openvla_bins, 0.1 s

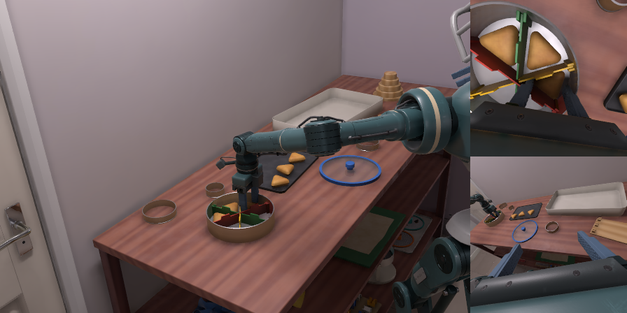R 787 -274 1772, -84 38 39, 26 -36 90, 110. L 45 148 1561, 7 89 44, 52 -41 75, 58. Base. Camera 864, -7 -89 -44

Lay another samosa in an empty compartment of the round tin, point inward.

128 128 128 128 128 128 255 129 118 126 128 128 128 153 128 128 128
